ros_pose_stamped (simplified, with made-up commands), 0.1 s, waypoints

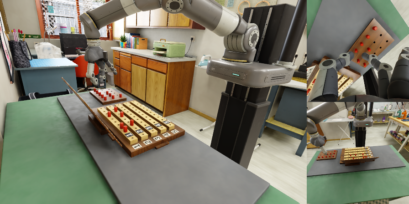R 638 -351 123, -6 -5 -100, -73 -68 7, 21, tips 0 -23 176, 30 123 159, 0 22 178, -30 124 157. Camera 817 528 362, -47 -80 -37, -87 49 6
pose: {position: {x: 0.6375, y: -0.3515, z: 0.1228}, orientation: {x: 0.917, y: -0.398, z: -0.018, w: 0.033}}
gripper: {position: 0.0214}
thumb: {thumb_x: 0.0000, thumb_y: -0.0231, thumb_z: 0.1758}
index: {index_x: 0.0303, index_y: 0.1229, index_z: 0.1586}
middle: {middle_x: 0.0000, middle_y: 0.0216, middle_z: 0.1779}
ring: {ring_x: -0.0303, ring_y: 0.1243, ring_z: 0.1571}

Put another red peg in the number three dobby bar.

pose: {position: {x: 0.6385, y: -0.3857, z: 0.1232}, orientation: {x: 0.916, y: -0.399, z: -0.014, w: 0.033}}
gripper: {position: 0.0219}
thumb: {thumb_x: 0.0000, thumb_y: -0.0236, thumb_z: 0.1759}
index: {index_x: 0.0303, index_y: 0.1253, index_z: 0.1563}
middle: {middle_x: 0.0000, middle_y: 0.0217, middle_z: 0.1778}
ring: {ring_x: -0.0303, ring_y: 0.1238, ring_z: 0.1577}
